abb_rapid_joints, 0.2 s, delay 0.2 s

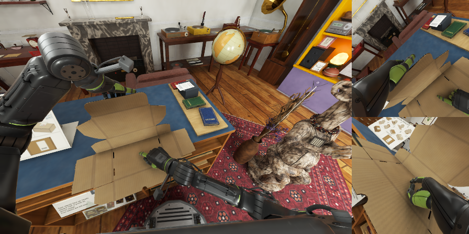R joints 14 19 -63 119 -3 -50 29, 341 99 823, 27 32 -91, 63 65 42, 0, tips 32 78 94, 29 113 121, 5 40 64, -10 38 59, -22 37 55. L joints 77 42 -47 121 67 -115 69, 432 173 1099, -12 -5 -99, -99 -10 13, 0, tips 65 -95 80, 22 -69 98, 5 -71 104, -12 -66 99, -30 -57 84. Torso joints 419. Base. Head -4 47. Camera 101 -4 1393, 68 -5 -73, -7 -100 0
T_ROB_R: MoveAbsJ [14.3,19.3,-62.6,119.0,-2.6,-49.9,29.5], vmax, fine, tool0;
T_ROB_R: g_MoveTo 0.0;
T_ROB_R: Set_thumb [32.5,78.2,93.9];
T_ROB_R: Set_index [29.2,112.5,120.7];
T_ROB_R: Set_middle [5.2,40.5,63.7];
T_ROB_R: Set_ring [-10.0,37.7,58.8];
T_ROB_R: Set_little [-21.8,37.3,54.8];
T_ROB_L: MoveAbsJ [77.1,41.8,-47.5,121.3,67.1,-114.7,69.1], vmax, fine, tool0;
T_ROB_L: g_MoveTo 0.0;
T_ROB_L: Set_thumb [65.3,-95.1,80.5];
T_ROB_L: Set_index [22.4,-68.6,98.4];
T_ROB_L: Set_middle [4.7,-70.7,104.3];
T_ROB_L: Set_ring [-12.4,-65.9,98.9];
T_ROB_L: Set_little [-29.9,-57.3,84.3];
Set_torso [418.8];
Set_base [0.0,0.0,0.0];
Set_head [-3.9,46.9];

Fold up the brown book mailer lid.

T_ROB_R: MoveAbsJ [14.5,19.3,-63.1,118.0,-2.0,-50.8,29.1], vmax, fine, tool0;
T_ROB_R: Set_thumb [32.5,78.1,94.0];
T_ROB_R: Set_index [26.2,90.5,126.7];
T_ROB_R: Set_middle [5.2,40.5,63.6];
T_ROB_R: Set_ring [-10.0,37.6,58.7];
T_ROB_R: Set_little [-22.2,37.1,55.1];
T_ROB_L: MoveAbsJ [86.7,45.2,-58.6,130.6,86.0,-111.8,81.5], vmax, fine, tool0;
T_ROB_L: Set_thumb [65.0,-95.1,80.1];
T_ROB_L: Set_index [22.4,-67.9,98.1];
T_ROB_L: Set_middle [4.7,-70.9,104.5];
T_ROB_L: Set_little [-29.9,-58.4,85.3];
Set_torso [421.2];
Set_base [-0.1,-0.2,0.0];
